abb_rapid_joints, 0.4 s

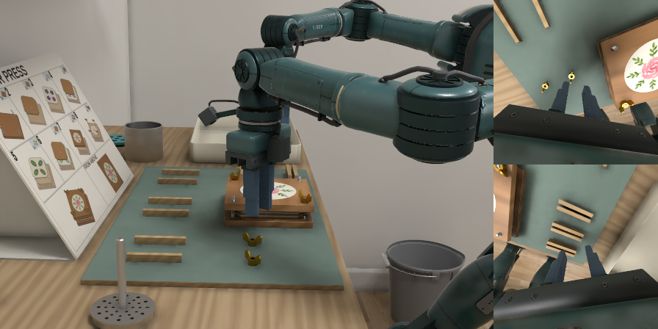R joints 102 48 -101 102 -83 86 18, 467 -219 106, 1 0 -100, 58 -82 0, 36. L joints 84 32 -82 88 -95 95 20, 506 146 74, -2 0 -100, -57 -82 1, 26. Torso joints 312. Base. Camera 530 1041 392, 0 -96 -27, -100 0 2
T_ROB_R: MoveAbsJ [101.9,47.9,-100.7,101.7,-82.9,86.3,17.7], vmax, fine, tool0;
T_ROB_R: g_MoveTo 36.1;
T_ROB_L: MoveAbsJ [84.0,32.4,-82.3,87.8,-94.6,95.0,20.2], vmax, fine, tool0;
T_ROB_L: g_MoveTo 26.2;
Set_torso [311.9];
Set_base [0.0,0.0,0.0];

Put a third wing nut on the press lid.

T_ROB_R: MoveAbsJ [102.4,52.0,-100.6,103.9,-82.9,87.4,15.8], vmax, fine, tool0;
T_ROB_L: MoveAbsJ [81.9,32.7,-83.1,86.1,-96.4,92.5,22.7], vmax, fine, tool0;
Set_base [-0.1,0.0,0.0];
